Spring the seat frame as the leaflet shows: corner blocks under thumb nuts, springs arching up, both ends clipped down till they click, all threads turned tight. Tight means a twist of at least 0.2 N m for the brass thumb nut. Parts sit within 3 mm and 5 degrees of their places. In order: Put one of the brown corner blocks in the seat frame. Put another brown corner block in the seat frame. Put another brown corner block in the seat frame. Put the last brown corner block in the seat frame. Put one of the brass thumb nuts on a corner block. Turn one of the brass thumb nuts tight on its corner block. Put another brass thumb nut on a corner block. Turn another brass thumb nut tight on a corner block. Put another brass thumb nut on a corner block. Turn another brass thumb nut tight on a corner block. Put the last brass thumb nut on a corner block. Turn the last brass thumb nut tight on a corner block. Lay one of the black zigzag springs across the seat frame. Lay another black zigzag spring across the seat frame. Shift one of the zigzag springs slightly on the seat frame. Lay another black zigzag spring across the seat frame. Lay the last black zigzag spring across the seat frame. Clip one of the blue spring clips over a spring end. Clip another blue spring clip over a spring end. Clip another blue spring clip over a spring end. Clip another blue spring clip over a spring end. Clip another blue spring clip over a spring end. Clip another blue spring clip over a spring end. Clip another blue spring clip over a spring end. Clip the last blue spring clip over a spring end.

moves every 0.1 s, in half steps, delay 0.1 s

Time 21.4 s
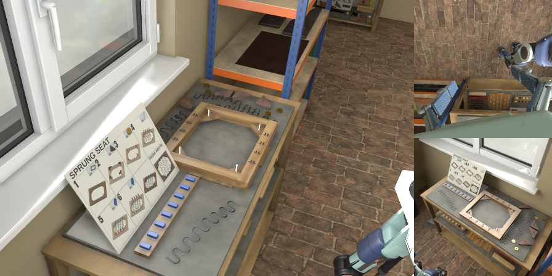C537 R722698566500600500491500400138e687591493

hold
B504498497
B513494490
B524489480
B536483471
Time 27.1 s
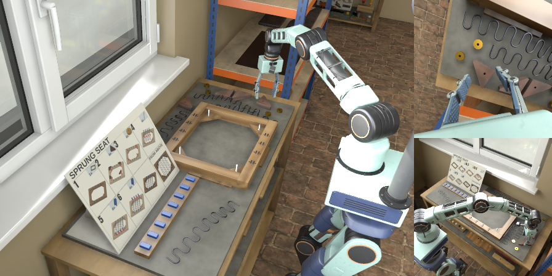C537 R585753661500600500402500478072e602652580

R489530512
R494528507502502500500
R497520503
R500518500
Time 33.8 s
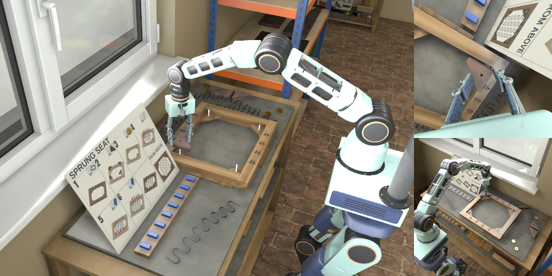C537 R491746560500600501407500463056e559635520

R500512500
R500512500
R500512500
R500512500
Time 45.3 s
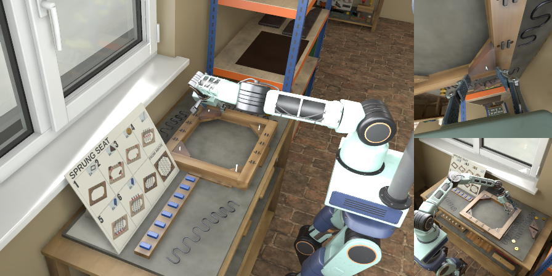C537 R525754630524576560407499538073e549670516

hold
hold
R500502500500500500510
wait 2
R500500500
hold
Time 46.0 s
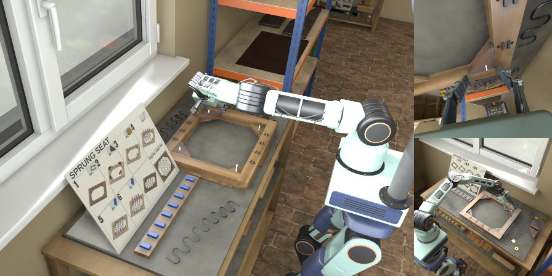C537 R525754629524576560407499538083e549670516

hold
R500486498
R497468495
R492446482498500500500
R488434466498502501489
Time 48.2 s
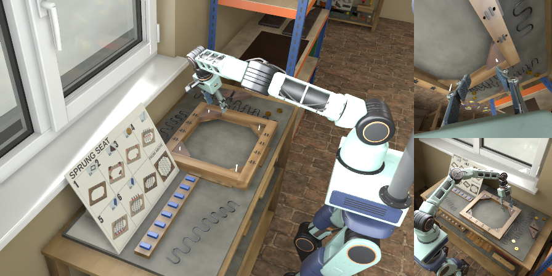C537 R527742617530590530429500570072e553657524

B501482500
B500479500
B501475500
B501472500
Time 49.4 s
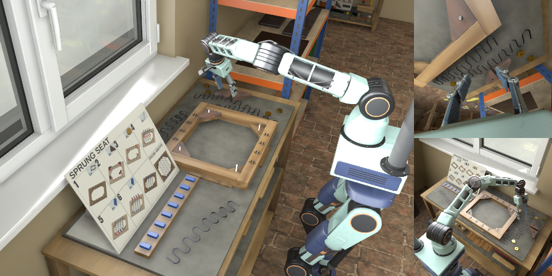C537 R540742652530590530429500570072e566657559

B502463500
B501463500
B501465500
B501466500
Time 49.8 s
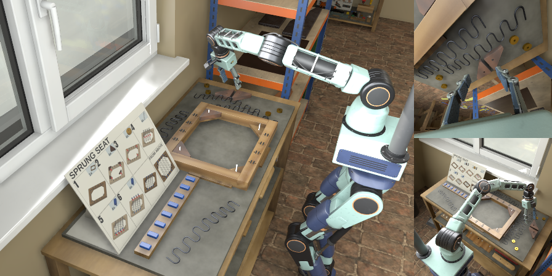C537 R546742668530590530429500570072e571657575

B501469500
B501471500
B501473500
B501476500
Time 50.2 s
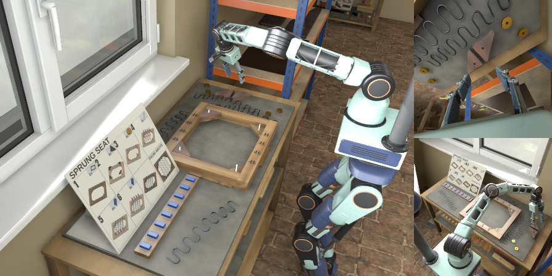C537 R551742681530591530429500570072e576657588

B501479500
B501483500
B501486500
B500490500
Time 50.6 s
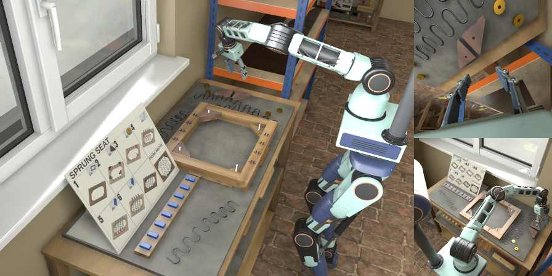C537 R554742690530591530429500570072e579657597

B500494500
hold
hold
hold
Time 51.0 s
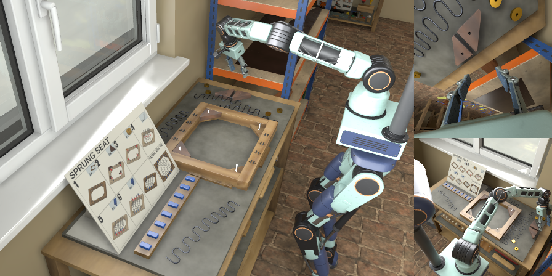C537 R555742693530591530429500570072e580657600

hold
hold
R501500490497508505500
R501500480494516509500
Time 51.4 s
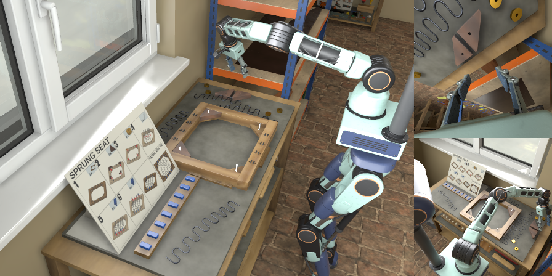C537 R555742692529591529430500572072e580656600

R503502472491524512500
R504506468490528516500
R505510466489530518500
R505516466488528515500
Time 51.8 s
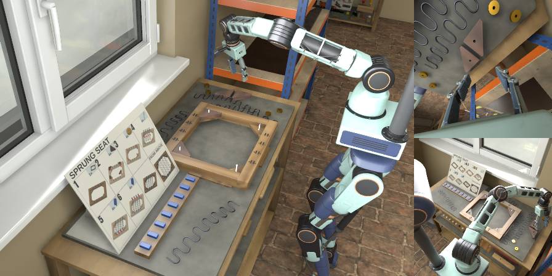C537 R556743685523596517447498585072e582652600

R505530470488526514500
R506544475491524512500
R504542483494516509500
R502532492
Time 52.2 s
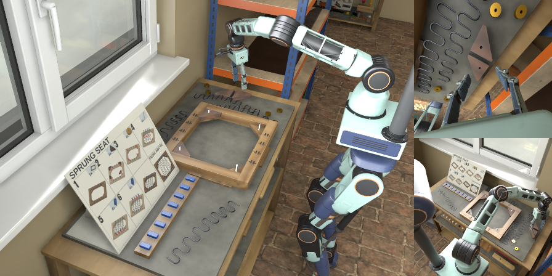C537 R557750680517598507461500592072e582651601

R500518498
hold
hold
R504508501
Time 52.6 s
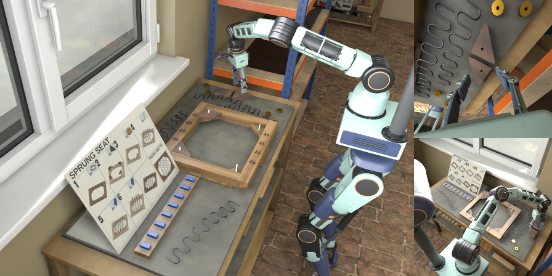C537 R557753679516598507462500592072e582652601

R506518501500500502500
R506526501
R505526503
R504522501
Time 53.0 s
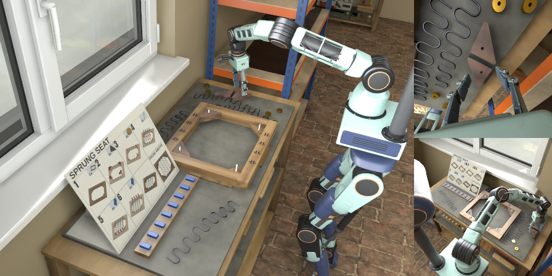C537 R558757680516599506462500592072e582653602

R502518500
R502510500
hold
hold
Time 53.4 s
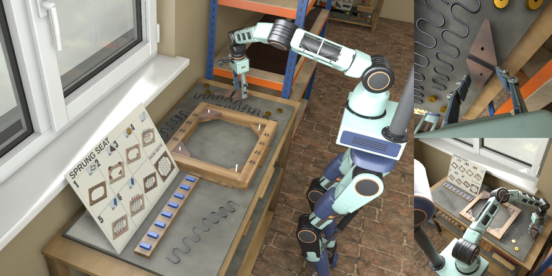C537 R559761680516599506462500592072e582655603

R500498500500500500475
hold
hold
hold
hold
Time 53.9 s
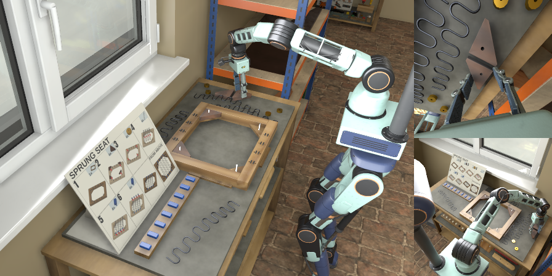C537 R559760680516599506462500592057e582655603

hold
hold
hold
R500488500
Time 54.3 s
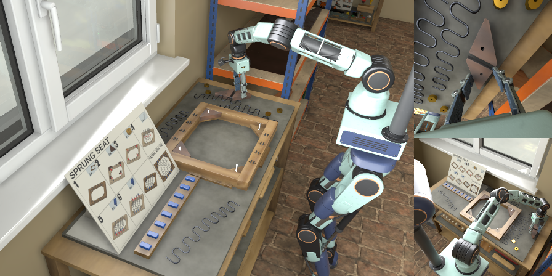C537 R559760680516599506462500592056e582655603

R505470497e499488487
R521444491e504462476
R532426481500498500500
R532422456500484500500
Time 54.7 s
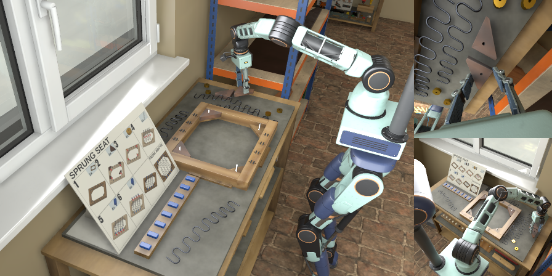C537 R561752679515599507461500592056e582651600

R524434432500466498500
R511454410501448496500
R497476400499438496500
R487492396499434498500
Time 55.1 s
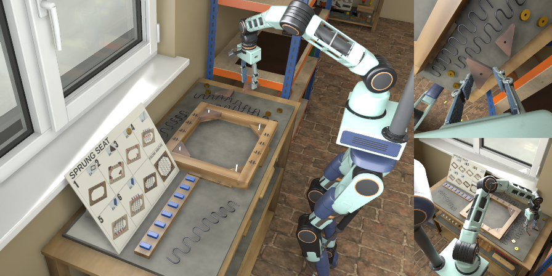C537 R565739663512599512436499577056e587632585

R484498399499436498500
R484500399499434498500e537456437
R484500401500436500500e539458444
R483500399500436500500
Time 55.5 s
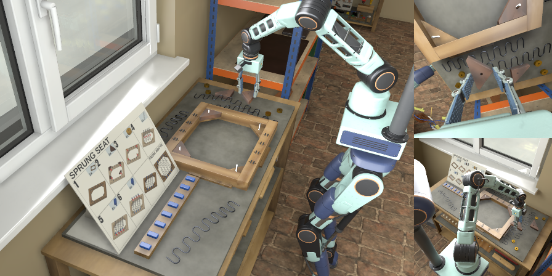C537 R562739638505598517405500530056e597618566

R483498397498434500500
R484500399499434498500
R484500399498434500500
R483500399498436500500
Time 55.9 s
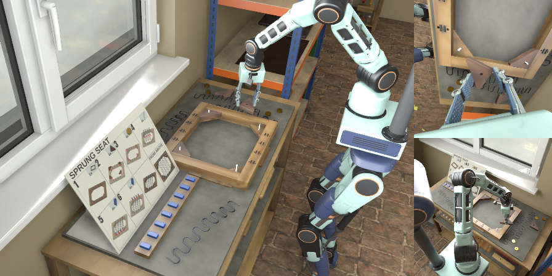C537 R559739618498598518401500486056e605611560

R482498400498436500500
R482498400500434500500
R483500399500434500500
R484500399498436500500
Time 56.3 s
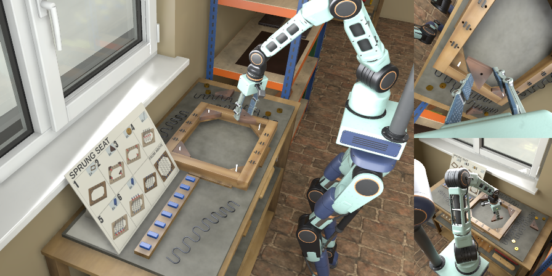C537 R554738593489598514424501435056e615604556

R484500399498434500500
R484498401498436500500
R483498399498434500500
R483498399498434500500e508498492
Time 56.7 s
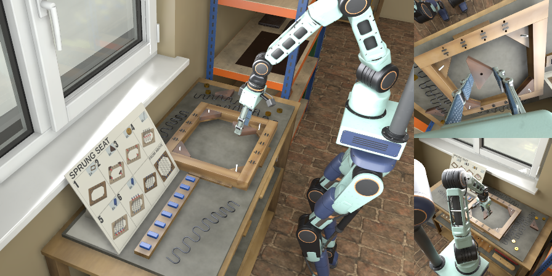C537 R551738573485599508459501409056e618603555

R484500399498434501500e504502491
R484502399500434502500e497504497
R483504403500436500500
R484514409498442500500
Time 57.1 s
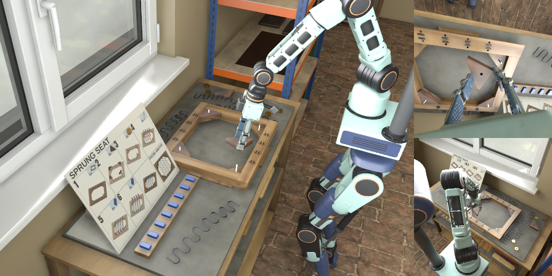C537 R548739551483599499509501400056e618603553

R489526423498452500500
R493532453498470501500
R497530481498486501500
R499516498
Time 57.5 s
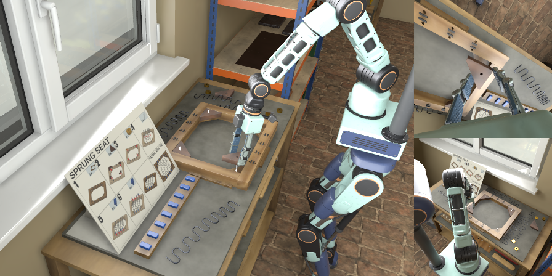C537 R545744537484599494538500408056e613607552

hold
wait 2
R500500500
R504504499502500499500
R506506500
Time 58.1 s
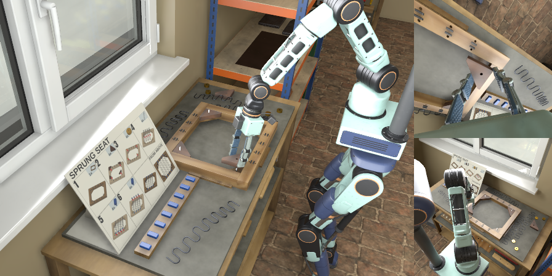C537 R545746537484598493539500408056e611608553

R504510499
R502510500
R500512500
R500512500
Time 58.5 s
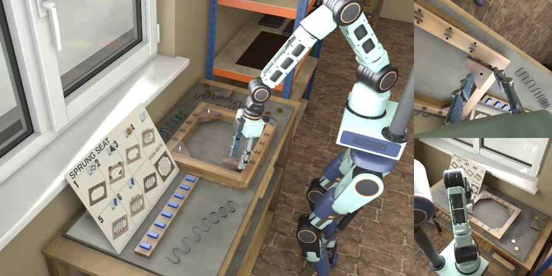C537 R546748537485599494539500408056e611609552

R500510500
R500510500
R500512500
R500512500
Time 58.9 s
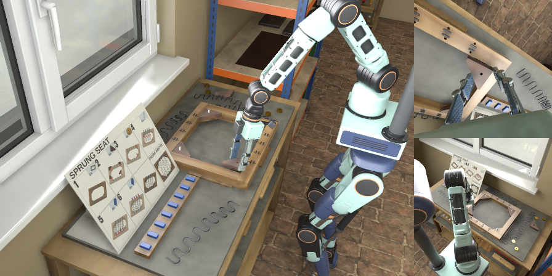C537 R546750537485599494539500408056e609610551

R500510502
R500510502
R500510500
R500510500
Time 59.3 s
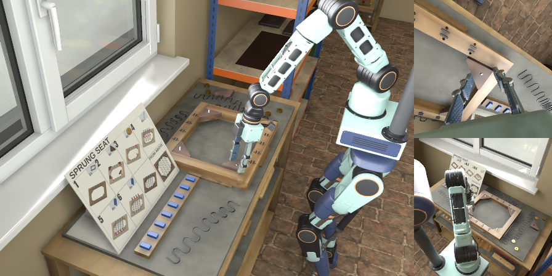C537 R546753537485599494539500408056e607612551

R500510500
hold
R500500500
hold
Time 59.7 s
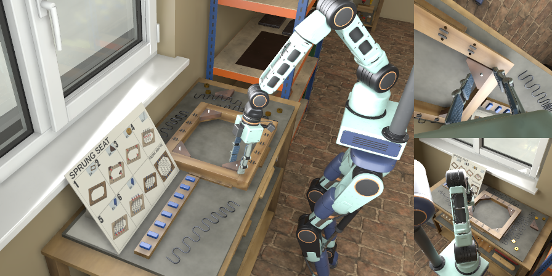C537 R546754537485599493539499408056e607612552

hold
hold
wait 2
R500500500500500500511
hold
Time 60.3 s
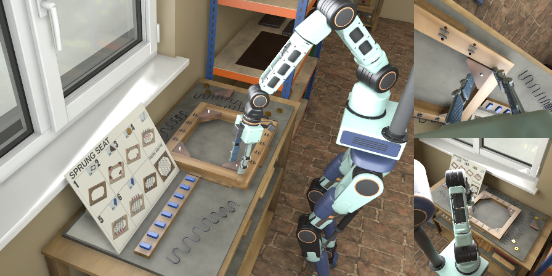C537 R546753537485599494539500408056e607612551

hold
hold
hold
hold
R500488500
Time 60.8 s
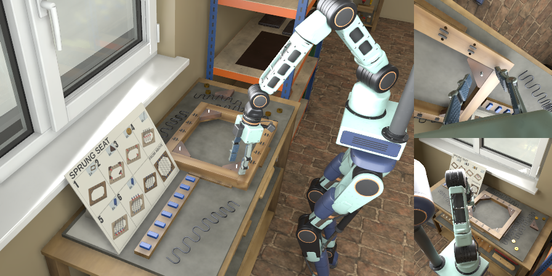C537 R546754537485599494539500408068e607612551

R500474506500502500520
R501464527500514500500
R499466553499530498500
R498480582499544496500
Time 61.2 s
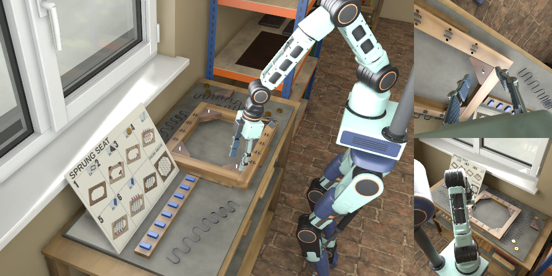C537 R546749540484599494534500406074e610609552

R497494609499556496500
R498502619499562496500
R497502623500566494500
R498500621500564494500
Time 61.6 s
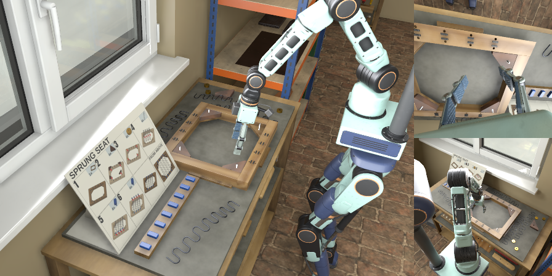C537 R546746562486599499495499400088e610607558

R497500619499564496500
R498500621499566496500
R498500621499564496500e470522519
R498500619499562496500
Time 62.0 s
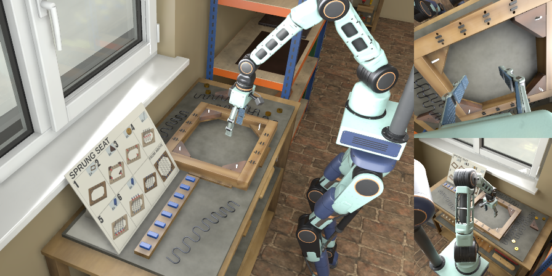C537 R545746588491600504447498415088e605610564

R498500621499564498500
R497502623496566499500
R496500621496564499500
R496500621496564499500
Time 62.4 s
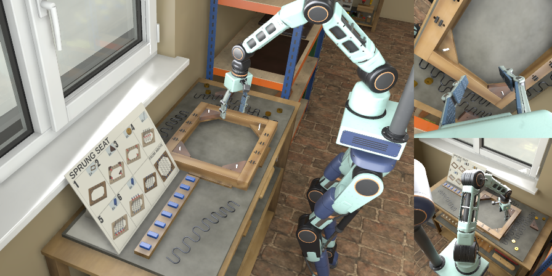C537 R545746615496600504413498450088e598616572

R498500621496564499500
R497500623496564499500
R496502623496562499500
R491510617498556500500
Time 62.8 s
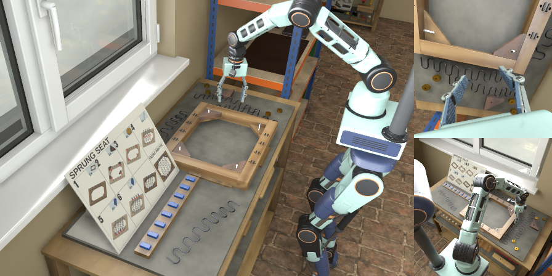C537 R544746642499600502400499498088e591626585

R483516613498548501500e475572572
R477524599500534502500
R473530580500520502500
R478526554500510502500
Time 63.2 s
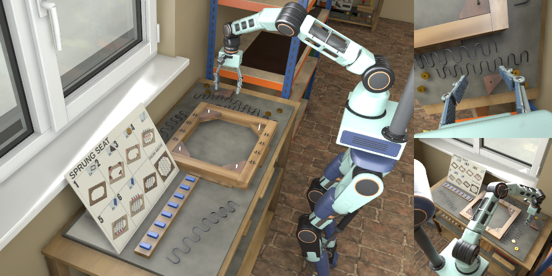C537 R540750668501600500406501535088e585645605

R484520531
R491508512
R497502503
hold
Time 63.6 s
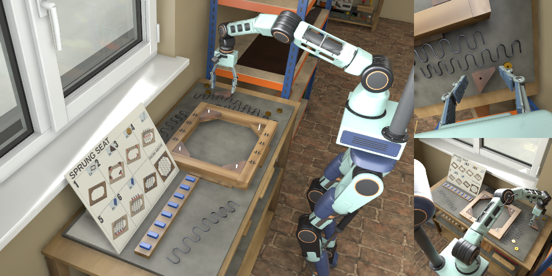C537 R537754674500600499408501538088e585650609

R500500500502500500500
hold
R500502500
R500510500
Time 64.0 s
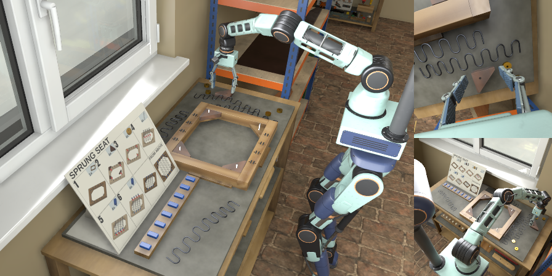C537 R537754674500600500407500538088e585650609

R498518500
R498524500
R500526500
R500522500
